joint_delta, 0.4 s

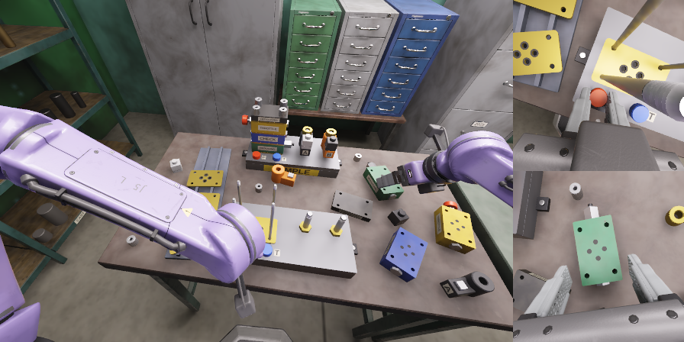R joints 80 82 106 117 -76 -83 -132, 526 -343 66, 46 10 -88, 21 -98 0, 77. L joints 136 27 69 142 -58 -83 141, 314 62 63, 36 5 -93, 14 -99 0, 24. Torso joints 641. Base. Camera 128 6 516, 67 5 -74, 8 -100 0

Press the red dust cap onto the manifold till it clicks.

R500497500496501499499500 L485487481501465517510476 B500500500
